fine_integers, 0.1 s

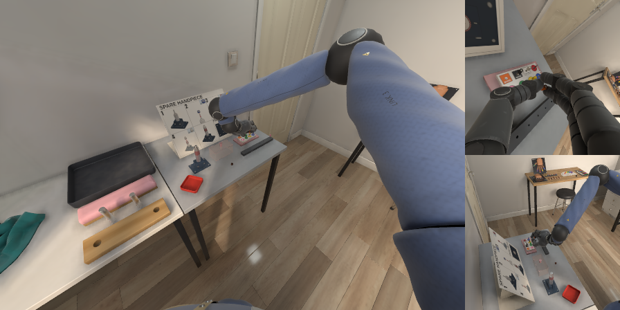R 946 -22 96, 75 -35 -56, 4 -82 57, 0, tips 0 -9 175, 15 5 176, -15 12 178. Base. Camera 142 4 598, 75 7 -66, 9 -100 0
94563,-2177,9572,23555,3861,10535,0,0,-870,17537,1517,464,17579,-1517,1189,17828,0,0,0

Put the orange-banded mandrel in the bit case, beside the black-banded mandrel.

95567,937,9560,23207,2622,10036,8,0,-45,17178,1517,216,17481,-1517,92,17412,0,0,0
